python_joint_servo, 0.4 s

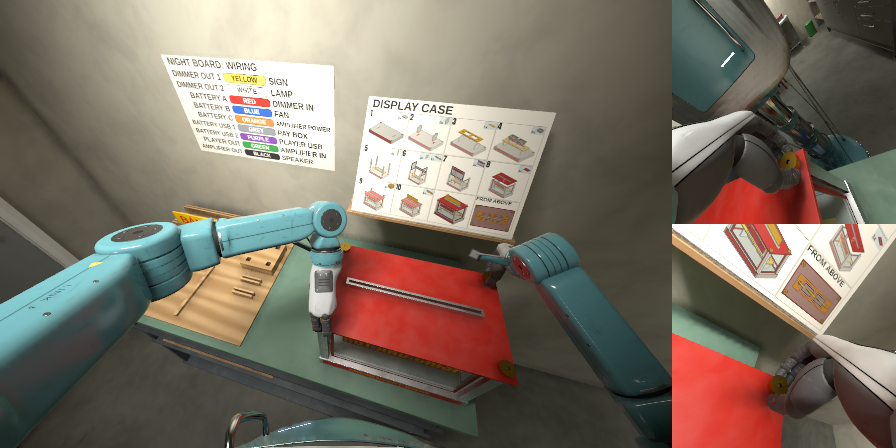R joints 8 38 -9 114 12 -88 52, 431 -384 290, -1 1 -100, 82 -57 -1, 22, tips 14 26 124, 21 65 125, 4 62 125. L joints 68 10 -87 77 103 -97 -110, 327 30 293, 0 -1 -100, 100 4 0, 22, tips 15 -27 124, 21 -66 125, 4 -64 125. Torso joints 564. Base. Head 0 45. Camera 97 0 804, 71 0 -70, 0 -100 0
right.servo_j([0.139, 0.672, -0.158, 1.985, 0.213, -1.540, 0.916])
right.gripper.move(0.022)
right.move_thumb(0.014, 0.026, 0.124)
right.move_index(0.021, 0.065, 0.125)
right.move_middle(0.004, 0.062, 0.125)
left.servo_j([1.179, 0.177, -1.520, 1.344, 1.800, -1.688, -1.926])
left.gripper.move(0.022)
left.move_thumb(0.015, -0.027, 0.124)
left.move_index(0.021, -0.066, 0.125)
left.move_middle(0.004, -0.064, 0.125)
torso.move(0.564)
base.move(0.000, 0.000, 0.000)
head.move(0.001, 0.780)

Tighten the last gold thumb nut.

right.servo_j([0.201, 0.577, -0.194, 1.963, 0.038, -1.709, 1.086])
right.gripper.move(0.007)
right.move_thumb(0.018, 0.038, 0.121)
right.move_index(0.021, 0.058, 0.123)
right.move_middle(0.005, 0.057, 0.123)
left.servo_j([1.201, 0.104, -1.560, 1.309, 1.758, -1.793, -2.107])
left.gripper.move(0.008)
left.move_thumb(0.015, -0.042, 0.120)
left.move_index(0.021, -0.056, 0.122)
left.move_middle(0.005, -0.060, 0.123)
head.move(0.003, 0.779)
